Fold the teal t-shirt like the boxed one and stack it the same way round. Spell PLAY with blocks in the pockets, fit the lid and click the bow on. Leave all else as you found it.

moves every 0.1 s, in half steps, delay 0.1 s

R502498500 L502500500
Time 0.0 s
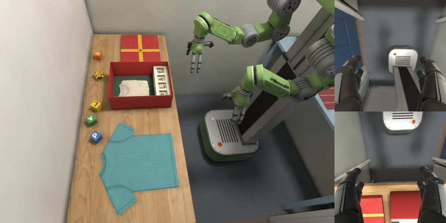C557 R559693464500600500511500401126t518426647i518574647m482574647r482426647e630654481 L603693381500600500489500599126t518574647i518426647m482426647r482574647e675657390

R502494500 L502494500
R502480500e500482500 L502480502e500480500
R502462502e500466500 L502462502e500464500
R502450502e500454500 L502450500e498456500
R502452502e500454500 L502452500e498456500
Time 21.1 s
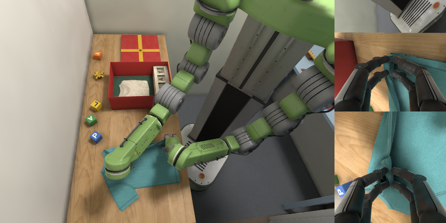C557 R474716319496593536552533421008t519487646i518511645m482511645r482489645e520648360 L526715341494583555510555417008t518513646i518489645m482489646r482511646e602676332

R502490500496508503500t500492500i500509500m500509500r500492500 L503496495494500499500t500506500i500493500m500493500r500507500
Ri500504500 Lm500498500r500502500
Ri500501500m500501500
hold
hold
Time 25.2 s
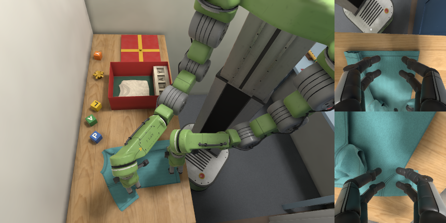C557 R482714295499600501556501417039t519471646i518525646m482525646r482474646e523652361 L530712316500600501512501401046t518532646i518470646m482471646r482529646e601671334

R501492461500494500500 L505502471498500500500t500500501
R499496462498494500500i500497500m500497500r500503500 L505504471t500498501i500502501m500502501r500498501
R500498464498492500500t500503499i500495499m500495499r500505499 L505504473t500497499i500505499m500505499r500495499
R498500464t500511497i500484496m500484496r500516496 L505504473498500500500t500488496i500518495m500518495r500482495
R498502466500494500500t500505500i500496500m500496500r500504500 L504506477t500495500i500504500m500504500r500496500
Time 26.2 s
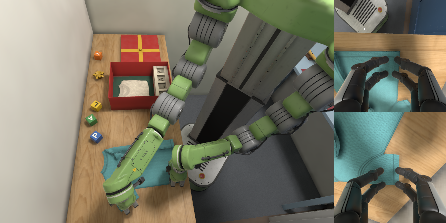C557 R480714278500600500563501423025t519479645i518519646m482519645r482481645e518642345 L531714302500600500512500401008t518514643i518490642m482490642r482510642e601671330

hold
Li500497501
hold
Li500499500
hold
L500498502
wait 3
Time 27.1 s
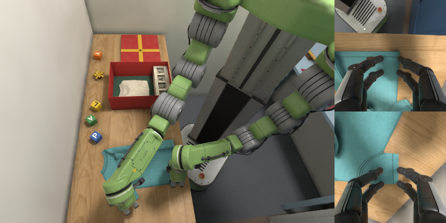C557 R480714277499600500563500423030t519477647i518523647m482523646r482477646e518642345 L531714302500600500512500401030t518523647i518477647m482478647r482522647e601671330

R500506502 L500506502
R500514502 L500514502
R499518504 L503518504
R499516504 L503516504
R501516504 L503516504
R500514502 L502514502
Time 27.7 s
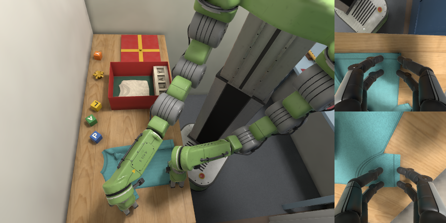C557 R480718278500600500563500423030t519477647i518523647m482523646r482477646e517643345 L531718303500600500512500401030t518523647i518477647m482478647r482522647e601672331

R501508504 L502510502
hold
hold
hold
Rt500503499i500497499m500497499r500503499 Lt500497499i500503499m500503499r500496499
Rt500508497i500490497m500491497r500510497 Lt500491497i500512496m500512496r500487496
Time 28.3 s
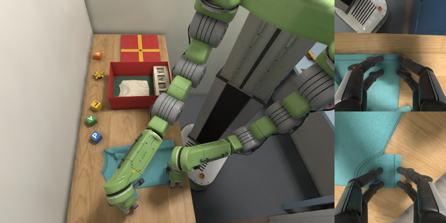C557 R480719278500600500563500423029t519477647i518523646m482523646r482477646e517643344 L531719303499600500512500401029t518523647i518478646m482478646r482523647e602672331

Rt500512496i500484495m500484495r500516495 Lt500485495i500520493m500521492r500479492
Rt500511496i500484495m500484495r500515495 Lt500486495i500520493m500520492r500480492
Rt500506499i500492498m500491498r500508498 Lt500493498i500510497m500510497r500490497
Rt500502500i500499500m500498500r500502500 Lt500498501i500502501m500504500r500496500
Rt500498502i500503502m500502502r500498502 Lt500501501i500499502m500501501r500499501
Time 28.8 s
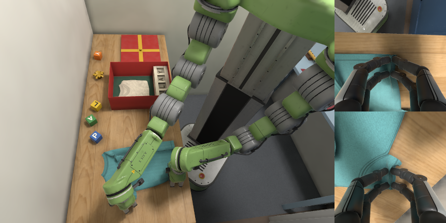C557 R480720278500600500563500423002t519490643i518507642m482508642r482491642e517643345 L531720303500600500512500401001t518510643i518493641m482492641r482508642e602673331

Rt500494502i500508503m500507503r500494503 Lt500505503i500493504m500494503r500506503
Rt500494503i500508504m500508504r500493504 Lt500506503i500491504m500492504r500508504
Rt500495502i500507503r500494503 Li500491503m500492503r500508503
Rt500499501i500500501m500499501r500501501 Lt500501501i500499501m500499501r500501501
Rt500508497i500488496m500488495r500512495 Lt500496499i500506499m500506499r500493498
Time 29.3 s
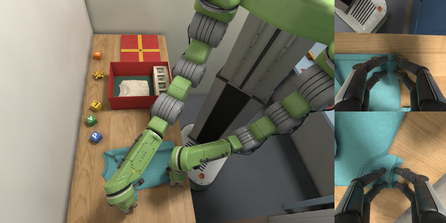C557 R480719278499600500563500423015t519484646i518515646m482515646r482485646e517643344 L531720303500600500512500401013t518515646i518486645m482486646r482515646e602672331

Rt500515494i500479491m500479490r500521490 Lt500492497i500512496m500512496r500488495
Ri500481491m500481491r500519491 Li500511496r500489496
Rt500507498i500491497m500489496r500511496 Lt500497499i500505499m500505499r500495499
Rt500503499i500495498m500493498r500507498 Lt500499500i500501500m500501500r500498500
Rt500505498i500492497m500490497r500510496 Lt500497499i500504498m500505498r500495498
Rt500516492i500478487m500476487r500525486 Lt500486494i500519490m500520490r500480490
Rt500527484i500464474m500463473r500538473 Lt500475486i500533478m500534477r500466477
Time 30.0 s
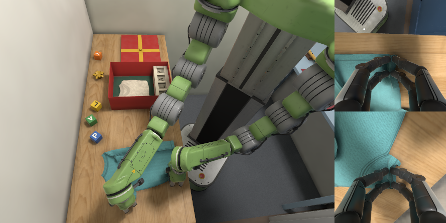C557 R480720278499600500563500423000t519491644i518507643m482507644r482492644e517643345 L531720303500600500512500401000t518510645i518493644m482492644r482508644e602672331

Rt500528482i500463472m500461471r500540470 Lt500471481i500539470m500540470r500460470
Rt500528482i500462471m500461470 Lt500471481
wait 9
R501492504 L500496502
R501482508496504499500 L501492504498500502500
R498472513492508499500 L501488506494500503500
R500466520491510497500 L501484508494500503500
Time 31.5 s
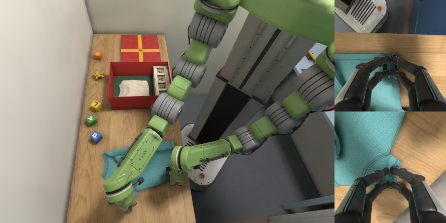C557 R480718279500600498562499421000t519492644i518507644m482507644r482492644e518644346 L531719303499600499512499401000t518509644i518493644m482492644r482507644e602672331

R498462525489510498500 L502482512495500505500
R497462529487512498500 L502484514493500505500
R496468533489516496500 L501486514491500506500
R496472535489522494500 L501488514491500506500
R495476540489526494500 L499488514491500508500
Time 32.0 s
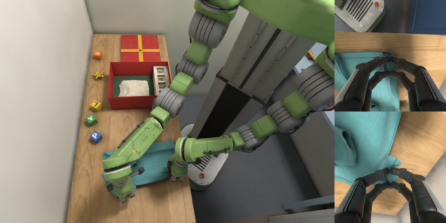C557 R478709285501599488552489415000t519492644i518507644m482507644r482492644e520650356 L531715306494600492512493401000t518509644i518493644m482492644r482507644e605673334

R493478542489526494500 L499490516491502508500
R493482542491524494500 L499492518491502506500
R495486541493520495500e509510537 L501494516491500506500
R496490533493516497500e507508529 L500496512492500503500
R496494525495512497500e506506521 L501498508494500503500
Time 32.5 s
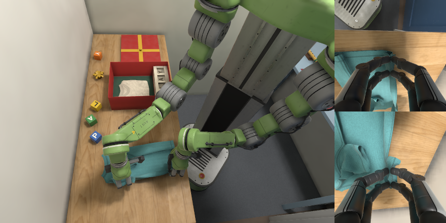C557 R477704296502598478532479408000t519492644i518507644m482507644r482492644e523655368 L530713310489598484512486402000t518509644i518493644m482492644r482507644e609674336

Re502504510 L501500506
hold
R502500500500500500500
L502498500
R502498502
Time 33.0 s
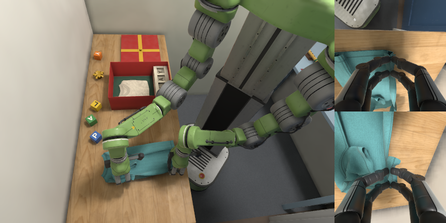C557 R476704298503597476528477407000t519492644i518507644m482507644r482492644e523656371 L530713310488598483512484402000t518509644i518493644m482492644r482507644e610675337

hold
hold
R501500508498504500500 L501500504498500500500
R499500516498508498500 L501500506496500501500
R497500527495512495500 L500498510492502501500
R494500534493514493500 L501498514489502504500r500460470
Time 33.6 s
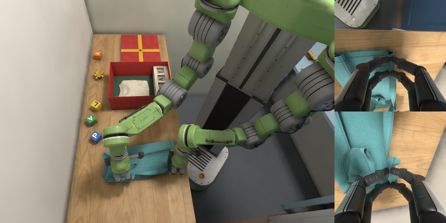C557 R475704300503597474523474406000t518492644i518507644m482507644r482492644e524657373 L530713311488597480512481402000t518509644i518493644m482492644r482508644e610675338

R493506538493518493500 L501500516487500504500
R493508540493520493500 L499502518486500502500
R493510540493520493500 L499504518486502502500
R495512538493520493500 L499504518484502503500
R495516538491518494500 L499506518484500501500
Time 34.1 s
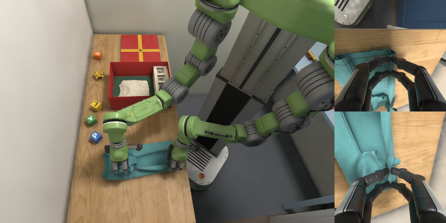C557 R473706309504595468507468406000t518492644i518507644m482507644r482492644e527661380 L529714315485594469511471405000t518509644i518493644m482492644r482508644e612676340

R495518538491516494500 L499504518482500501500
R496520533491514494500 L499506518484500501500
R497520527493514493500 L499506516486502501500
R498518521495510495500 L498504513488502500500
R497512515495506497500e504520509 L502502510492500499500e502500502
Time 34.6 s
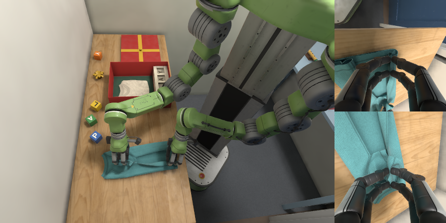C557 R472711317505591460492460409000t518492644i518507644m482507644r482492644e530665387 L528715319484588456511457410000t518509645i518494644m482493644r482508644e614676342

R501508508498504498500e503518506 L503502506496500499500e498504502
Re500508502 L502500502498500500500e498504500
R502498502 Le500502500
hold
L502500502
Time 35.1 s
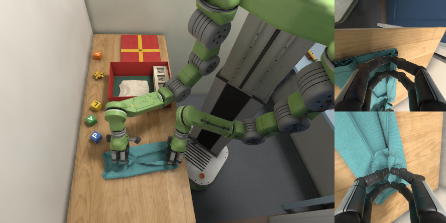C557 R471713319505591459489459409000t518492644i518507644m482507644r482492644e531667389 L528715320484587453511455412000t518509645i518494644m482493644r482508644e613677342

hold
hold
R502500502502500500500 L501500504500500498500
Rm500461471 L501502508502498498500r500460470
R502498502504500501500t500521488i500469480m500468480r500532480 L502500510504498497500t500477487i500532479m500532479r500467479
R500494502507500503500t500506497i500488495m500488494r500513494 L501498508506498497500t500492496i500512494m500513494r500487494
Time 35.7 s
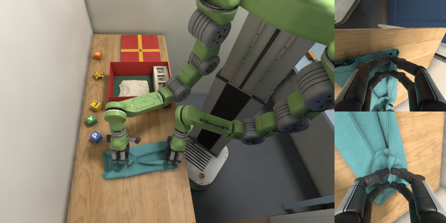C557 R472713319505591460489460409000t518492644i518507644m482507644r482492644e531667389 L528716321486588454511455411000t518509645i518494644m482493644r482508644e613676342

R502492502509500503500t500489502i500511502m500511502r500490502 L501494506508500499500t500509502i500489502m500490502r500510502
R502490502508500501500t500492503i500509503m500509503r500492503 L501492504508500499500t500506502i500491503m500492502r500508502
R502492500508500501500t500486503i500517503m500516503r500485503 L502492502508498499500t500513502i500483503m500485502r500515502
R502494500508500501500t500495502i500507502m500507502r500493502 L502494500508498499500t500504501i500493502m500494502r500506502
R502496502508500501500t500493500i500508500m500508500r500492500 L502494498508500501500t500507500i500492500m500492500r500508500
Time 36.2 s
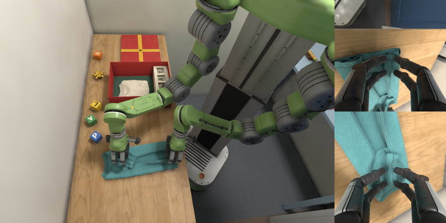C557 R471711320504594467490468406024t518480647i518520647m482520647r482481647e529666386 L528715322488591460511461408023t518520647i518480647m482481646r482519647e610676342

R502496502506500501500t500499500i500501500m500501500r500499500 L502494498508500501500t500501500i500498500m500498500r500502500
R502496500506500501500t500494500i500506500m500506500r500494500 L504496497508500499500t500507500i500493500m500493500r500507500
R504496499508500501500t500499500i500502500m500501500r500498500 L504496497510500498500t500502500i500498500m500498500r500502500
R502496500509500503500t500494500i500507500m500507500r500493500 L503496495510498498500t500507500i500493500m500493500r500507500
R502498500507500503500t500499500i500501500m500501500r500499500 L501496496508498501500t500501500i500498500m500498500r500502500
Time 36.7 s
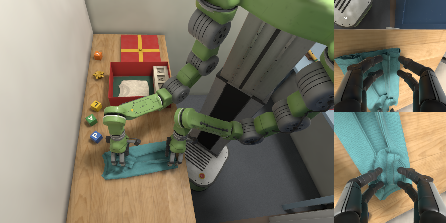C557 R471711320503596473490473404033t518475647i518524647m482524647r482476647e528665385 L528714321489594467511468406033t518524647i518476647m482476646r482524647e610675341

R504498499506500501500t500494500i500506500m500506500r500494500 L502498498508500501500t500507500i500493500m500493500r500507500
R504498501506500501500t500499500i500501500m500501500r500499500 L504498497508500499500t500502500i500498500m500498500r500502500
R502498500506500501500t500494500i500507500m500507500r500493500 L504496497508500499500t500507500i500493500m500493500r500507500
R502498500506500501500t500499500i500501500m500501500r500499500 L502498498508498499500t500501500i500498500m500498500r500502500
R502498500506500501500t500494500i500506500m500506500r500494500 L502498498508498499500t500506500i500493500m500493500r500507500
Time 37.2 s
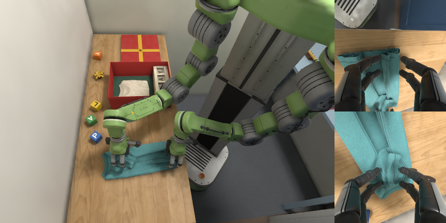C557 R471711320502598479490479403045t518470647i518530647m482530647r482470647e528664383 L528713321490596474511475404047t518531647i518469647m482469647r482531647e609675340

R502498500506500501500t500499500i500501500m500501500r500499500 L502498498508500501500t500501500i500498500m500498500r500502500
R502498500506500501500t500494500i500507500m500507500r500493500 L502498498510500500500t500507500i500493500m500493500r500507500
R502498500506500501500t500499500i500501500m500501500r500498500 L504498497510500498500t500502500i500499500m500498500r500502500
R502498500506500501500t500494500i500507500m500507500r500493500 L502498498508500499500t500506500i500494500m500493500r500506500
R502498502506500501500t500494500i500506500m500506500r500494500 L502498498508500499500t500504500
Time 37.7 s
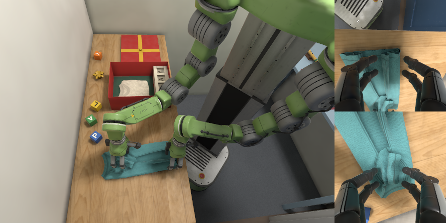C557 R471711320502599484490484402054t518465647i518535647m482535647r482465647e527662381 L528713320491598482512483402057t518537647i518463647m482464647r482537647e608674339

R502498502504500501500 Lm500496500r500504500
hold
hold
hold
R507496495504502499500t500499500i500502500m500502500r500498500 L505494495502500500500t500502500i500498500m500498500r500502500
R510496490510502500500t500497500i500503500m500503500r500497500 L506490491506502497500t500503500i500497500m500497500r500503500
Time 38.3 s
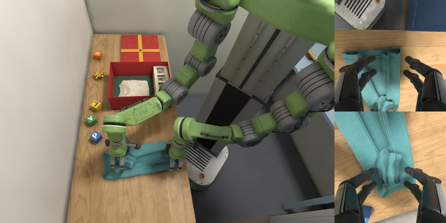C557 R471711320501599487490487401065t518459647i518540647m482540647r482460647e526662380 L528713320492598485512486402065t518541647i518460647m482459647r482540647e607674339

R515494483516504501500t500496500i500504500m500504500r500496500 L510484486509504492500t500505500i500495500m500495500r500505500
R517496483520506500500t500498500 L511480482510504488500t500502500i500497500m500498500r500503500
R516496485522506500500t500496500i500504500m500504500r500496500 L513476479510506490500t500506500i500494500m500494500r500506500
R515500491520506500500 L512474477511508492500t500503500i500497500m500497500r500503500
R513506496516504501500i500503500m500503500r500497500 L514474477509512494500t500507500i500493500m500492500r500507500
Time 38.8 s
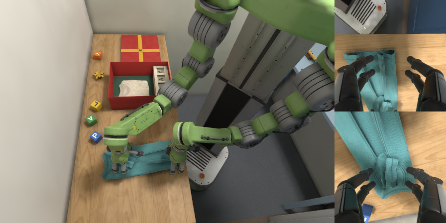C557 R474710317501600501486502401073t518455647i518544647m482544647r482455647e524658373 L530709316498600492507493401074t518545647i518455647m482455647r482545647e603671336

R512512500512504500500i500502500m500502500 L514474477508514497500t500502500i500497500m500497500r500503500
R508512501510504498500e496500491 L516474477506514499500t500507500i500493500m500493500r500507500e502474489
R507510503510504498500i500501500 L516474475504514499500t500502500i500498500m500498500r500502500
R505504507 L516476475502514500500t500507500i500493500m500493500r500507500
R506502513 L518478474502514500500t500501500i500499500m500499500r500501500
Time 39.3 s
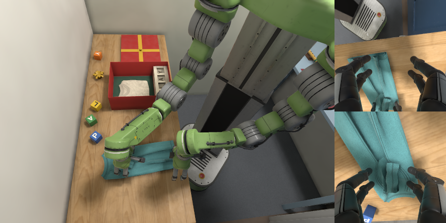C557 R477713316502599513482513402078t518453647i518547647m482547647r482453647e523656369 L534702310500600499495499400090t518553647i518448647m482447647r482553647e603665333

R504496524 L518478474500516500500t500506500i500494500m500494500r500506500
R503494530 L518478474500516500500t500501500i500498500m500499500r500501500
R504496532 L518478474500516500500t500506500i500493500m500493500r500507500
R504496532 L518480474500516500500t500501500i500498500m500498500r500502500
R503496528 L518480474498516500500t500506500i500493500m500493500r500507500
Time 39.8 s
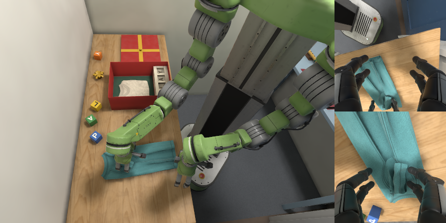C557 R477713322502599514482514403079t518453647i518547647m482547647r482453647e525658373 L538697303500600500481500402100t518558647i518442647m482443647r482557647e605661331

R503494526 L518478474498516500500t500502499i500498499m500498499r500502499
R502492524 L516478475500516500500t500507499i500493499m500493499r500507499
R505492526 L516478475500518500500t500502500i500498500m500498500r500502500
R505492526 L518480474500516500500t500507500i500493500m500493500r500507500
R503494528 L518480474500516500500t500500501i500499500m500499500r500501500
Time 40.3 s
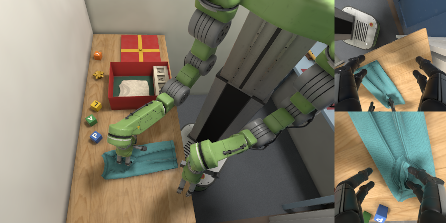C557 R478711330502599514482514403079t518453647i518547647m482547647r482453647e528658378 L542691295499600500465500406115t518565647i518435647m482435646r482565647e606655329

R504496532 L520480474500518500500t500505500i500495500m500495500r500505500
R504494534 L520482474498520498500t500501500i500499500m500499500r500501500
R504494532 L518486474498518498500t500506500i500494500m500494500r500506500
R501496530 L516488477500516500500t500501500i500499500m500499500r500501500
R503498526 L515490483500514500500t500504500i500496500m500496500r500504500
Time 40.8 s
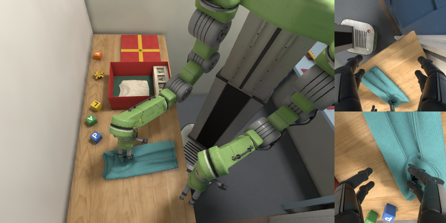C557 R478710337502599514482514403079t518453647i518547647m482547647r482453647e531659383 L546687289500600500452500412125t518570647i518430647m482430646r482570647e607651328

R503498518 L512492488500510500500
R502498510 Li500498500
hold
hold
hold
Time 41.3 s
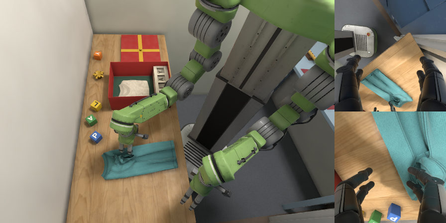C557 R479710341502599514482514403079t518453647i518547647m482547647r482453647e532659385 L548686286500600500445500416126t518574647i518426647m482426646r482574647e608650327

R506494501500496500500
R509492503500490500500t500501500i500498500m500499500r500501500
R513488502498484500500t500504500i500493500m500494500r500506500
R516484501496478501500t500501500i500498500m500499500r500501500
R520482500496474501500t500504500i500494500m500494500r500506500
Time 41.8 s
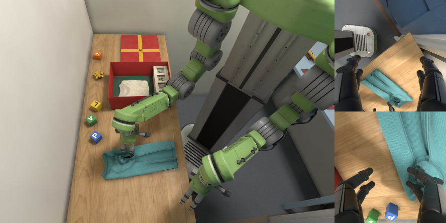C557 R481708341501599513493513401072t518455647i518543647m482544647r482456647e534658387 L548686286500600500445500416126t518574647i518426647m482426646r482574647e608650327

R523484502496470501500t500512498i500483498m500483498r500517498
R524486500496470499500t500502500i500499500m500498500r500502500 L502498500
R526488499496470499500t500507499i500491499m500491499r500509499
R526490499498470498500t500497500i500507500m500506500r500494500
R526496499498470498500t500499500i500503500m500503500r500497500
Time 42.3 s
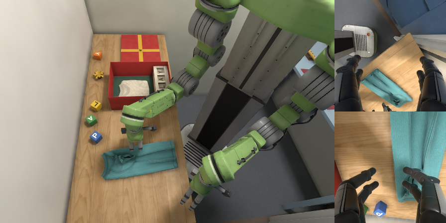C557 R486705340498600509517509402057t518462646i518535646m482536646r482465647e538658390 L548686286500600500445500416126t518574647i518426647m482426646r482574647e608650327

R526496497498470498500t500498500
R528498497498470498500t500501500i500500501m500500501r500499500
R528496495498470498500i500499500m500499500r500501500
R530496495498470498500t500503500i500497500m500497500r500503500
R531498494498470498500t500503500i500495499m500495499r500505499
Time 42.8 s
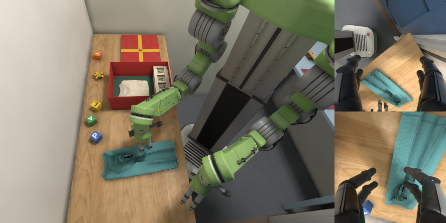C557 R493704339497600507544507410061t518462646i518538647m482538647r482461647e542657393 L548686286500600500445500416126t518574647i518426647m482426646r482574647e608650327

R530498495498470498500t500510499i500486498m500486498r500514498
R529498493497470496500t500502500i500498500m500498500r500502500
R531496492497470496500t500508499i500489499m500489499r500511499
R531498492498470498500t500498501i500504501m500504501r500496501
R531498492498470498500t500499501i500501501m500501501r500499501
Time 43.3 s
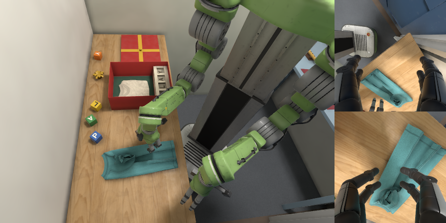C557 R501703337497600504569504427042t518470646i518528646m482528646r482472646e546657397 L548686286500600500445500416126t518574647i518426647m482426646r482574647e608650327

R533498492498470498500t500498501i500504501m500504501r500496501
R531498492498470498500i500500501m500499500r500500501
R531498492498470498500t500505499i500494499m500493499r500506499
R529498493497470496500t500503500i500498500m500498500r500502500
R531500492497470496500t500505499i500494499m500494499r500506499
